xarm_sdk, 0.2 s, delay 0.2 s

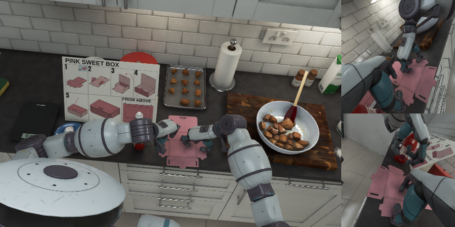R 654 -256 912, 1 2 -100, 13 99 2, 24, tips 24 27 134, 25 90 135, 8 54 93. L 608 -129 984, 8 -4 -100, -88 46 -9, 25, tips 24 -27 134, 25 -89 135, 8 -54 93. Camera -104 -209 2121, 60 7 -79, 20 -98 7
right.set_servo_cartesian([654.4, -256.0, 911.6, 178.6, 0.5, 172.4])
right.set_gripper_position(175)
right.move_thumb(24.1, 27.2, 133.5)
right.move_index(24.7, 89.8, 135.3)
right.move_middle(8.4, 54.4, 92.7)
left.set_servo_cartesian([608.2, -129.4, 984.2, -175.1, 0.0, -117.5])
left.set_gripper_position(177)
left.move_thumb(24.1, -26.5, 133.6)
left.move_index(25.1, -89.1, 134.6)
left.move_middle(8.5, -54.3, 92.9)

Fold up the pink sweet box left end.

right.set_servo_cartesian([657.3, -269.2, 907.6, 179.6, 0.2, 178.4])
right.set_gripper_position(179)
right.move_thumb(23.7, 27.0, 133.7)
right.move_index(24.2, 89.4, 136.3)
right.move_middle(9.1, 54.4, 92.9)
left.set_servo_cartesian([614.7, -127.3, 953.1, -174.9, 0.0, -117.5])
left.set_gripper_position(178)
left.move_thumb(24.7, -27.0, 133.0)
left.move_index(25.1, -89.3, 134.7)
left.move_middle(8.5, -53.9, 93.5)
